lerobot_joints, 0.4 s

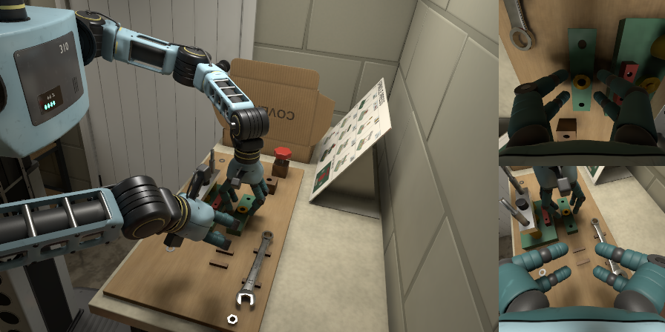R joints 68 74 -83 118 -78 33 -121, 482 -155 992, 37 68 -64, 88 -48 0, 30, tips 19 -23 109, 19 23 109, -19 23 109, -19 -23 109. L joints 76 13 -89 70 -102 83 -133, 521 26 902, 0 0 -100, -98 19 0, 39, tips 19 28 131, 19 -26 131, -19 -26 131, -19 26 131. Torso joints 738. Base. Camera 563 -669 1443, -4 85 -52, 99 9 7
{"right_j1.pos": 68.1, "right_j2.pos": 74.3, "right_j3.pos": -83.3, "right_j4.pos": 118.1, "right_j5.pos": -78.1, "right_j6.pos": 33.3, "right_j7.pos": -121.4, "right_grip.pos": 27, "right_thumb_x.pos": 18.6, "right_thumb_y.pos": -23.3, "right_thumb_z.pos": 109.2, "right_index_x.pos": 18.6, "right_index_y.pos": 23.0, "right_index_z.pos": 108.8, "right_middle_x.pos": -18.6, "right_middle_y.pos": 22.9, "right_middle_z.pos": 108.9, "right_ring_x.pos": -18.6, "right_ring_y.pos": -22.6, "right_ring_z.pos": 109.1, "left_j1.pos": 76.4, "left_j2.pos": 12.7, "left_j3.pos": -88.9, "left_j4.pos": 70.2, "left_j5.pos": -101.7, "left_j6.pos": 83.5, "left_j7.pos": -132.6, "left_grip.pos": 34, "left_thumb_x.pos": 18.6, "left_thumb_y.pos": 28.4, "left_thumb_z.pos": 130.9, "left_index_x.pos": 18.6, "left_index_y.pos": -26.3, "left_index_z.pos": 130.7, "left_middle_x.pos": -18.6, "left_middle_y.pos": -26.4, "left_middle_z.pos": 130.9, "left_ring_x.pos": -18.6, "left_ring_y.pos": 26.4, "left_ring_z.pos": 130.7, "t1.pos": 738.2, "forward.pos": 0.0, "left.pos": 0.0, "turn_left.pos": 0.0}

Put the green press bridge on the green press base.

{"right_j1.pos": 68.1, "right_j2.pos": 74.3, "right_j3.pos": -83.3, "right_j4.pos": 118.1, "right_j5.pos": -78.1, "right_j6.pos": 33.3, "right_j7.pos": -121.4, "right_grip.pos": 27, "right_thumb_x.pos": 18.6, "right_thumb_y.pos": -23.1, "right_thumb_z.pos": 109.8, "right_index_x.pos": 18.6, "right_index_y.pos": 23.5, "right_index_z.pos": 108.6, "right_middle_x.pos": -18.6, "right_middle_y.pos": 23.1, "right_middle_z.pos": 109.0, "right_ring_x.pos": -18.6, "right_ring_y.pos": -22.9, "right_ring_z.pos": 109.2, "left_j1.pos": 74.5, "left_j2.pos": 11.9, "left_j3.pos": -90.1, "left_j4.pos": 68.4, "left_j5.pos": -103.0, "left_j6.pos": 81.1, "left_j7.pos": -133.3, "left_grip.pos": 39, "left_thumb_x.pos": 18.6, "left_thumb_y.pos": 28.9, "left_thumb_z.pos": 131.0, "left_index_x.pos": 18.6, "left_index_y.pos": -29.9, "left_index_z.pos": 131.5, "left_middle_x.pos": -18.6, "left_middle_y.pos": -30.0, "left_middle_z.pos": 131.7, "left_ring_x.pos": -18.6, "left_ring_y.pos": 29.8, "left_ring_z.pos": 131.4, "t1.pos": 738.2, "forward.pos": 0.0, "left.pos": 0.0, "turn_left.pos": 0.0}
